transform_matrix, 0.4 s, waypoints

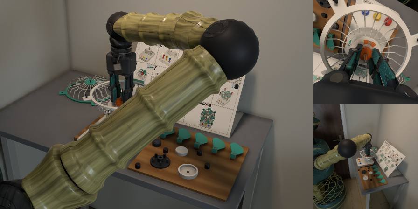R 638 -225 958, 0 0 -100, 9 100 0, 29. Camera -397 -620 1543, 84 22 -49, 28 -96 4
matrix: -0.996 0.087 -0.001 0.638 0.087 0.996 0.001 -0.225 0.001 0.001 -1.000 0.958; gripper: 0.029

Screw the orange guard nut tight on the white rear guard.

matrix: -0.996 0.088 -0.001 0.639 0.088 0.996 0.002 -0.224 0.001 0.002 -1.000 0.957; gripper: 0.053
